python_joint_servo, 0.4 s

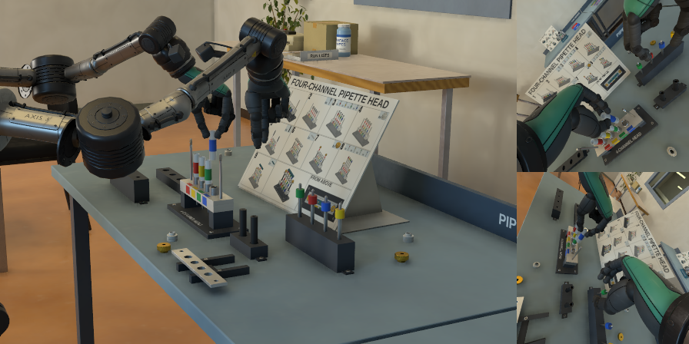R joints 83 41 -49 72 90 -85 -35, 612 -211 220, 1 1 -100, 49 87 1, 33, tips 15 23 124, 24 71 125, 6 71 125, -10 40 66, -22 39 60. L joints 87 13 -64 85 46 -89 51, 590 -39 202, 0 0 -100, -99 16 0, 8, tips 15 -34 124, 24 -55 126, 6 -58 126, -10 -40 63, -21 -40 56. Torso joints 230. Base. Camera -50 -1624 548, 41 88 -24, 91 -42 0
right.servo_j([1.450, 0.718, -0.850, 1.259, 1.574, -1.478, -0.607])
right.gripper.move(0.033)
right.move_thumb(0.015, 0.023, 0.124)
right.move_index(0.024, 0.071, 0.125)
right.move_middle(0.006, 0.071, 0.125)
right.move_ring(-0.010, 0.040, 0.066)
right.move_little(-0.022, 0.039, 0.060)
left.servo_j([1.518, 0.235, -1.121, 1.478, 0.800, -1.555, 0.892])
left.gripper.move(0.008)
left.move_thumb(0.015, -0.034, 0.124)
left.move_index(0.024, -0.055, 0.126)
left.move_middle(0.006, -0.058, 0.126)
left.move_ring(-0.010, -0.040, 0.063)
left.move_little(-0.021, -0.040, 0.056)
torso.move(0.230)
base.move(0.000, 0.000, 0.000)

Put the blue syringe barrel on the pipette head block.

right.move_thumb(0.014, 0.023, 0.124)
right.move_index(0.024, 0.070, 0.126)
right.move_ring(-0.011, 0.040, 0.066)
right.move_little(-0.021, 0.039, 0.059)
left.servo_j([1.457, 0.259, -1.175, 1.502, 0.762, -1.486, 0.928])
left.gripper.move(0.000)
left.move_thumb(0.015, -0.037, 0.123)
left.move_index(0.024, -0.053, 0.126)
left.move_middle(0.006, -0.058, 0.125)
left.move_little(-0.021, -0.039, 0.057)
